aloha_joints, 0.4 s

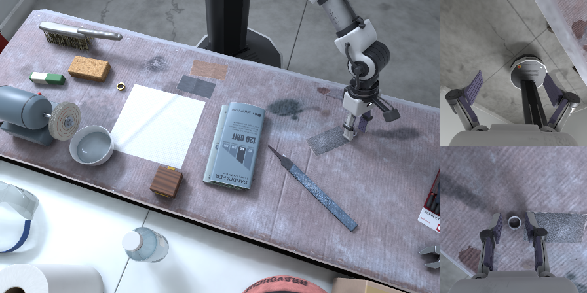R joints 90 -14 28 -8 -38 18, 808 -88 924, 40 1 -92, 3 -100 0, 39. L joints 130 0 65 0 -65 0, 681 249 1176, 0 0 -100, 0 -100 0, 96. Torso joints 770. Camera 956 -574 1664, -35 16 -92, 45 89 -1
[2.271, 0.000, 1.128, 0.000, -1.140, 0.000, 1.00, 1.570, -0.241, 0.497, -0.145, -0.669, 0.311, 0.40, 0.770]

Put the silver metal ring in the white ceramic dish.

[2.271, 0.000, 1.127, 0.000, -1.141, 0.000, 1.00, 1.563, -0.240, 0.494, -0.149, -0.662, 0.312, 0.40, 0.770]
